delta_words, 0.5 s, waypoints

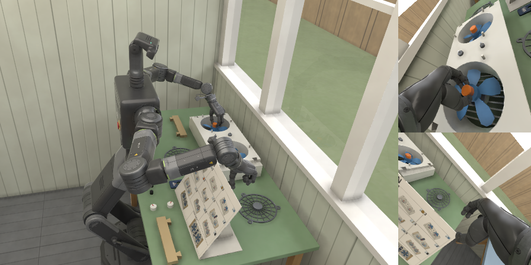R 209 858 996, 0 100 0, 85 0 52, 47, tips 15 16 124, 24 77 126, 6 77 125, -10 40 66, -22 39 59. L 171 1107 1828, 0 100 1, -73 -1 68, 23, tips 16 -27 124, 24 -67 125, 6 -65 125, -10 -42 56, -22 -42 51. Base. Camera 2006, 4 54 84, 100 -6 0

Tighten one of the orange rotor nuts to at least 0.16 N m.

R right 0 open 1t500500500r500500500l500500499 L down 1 cw 59 close 15t501482495i497512496m500508497r500499500l501501501 B500500500
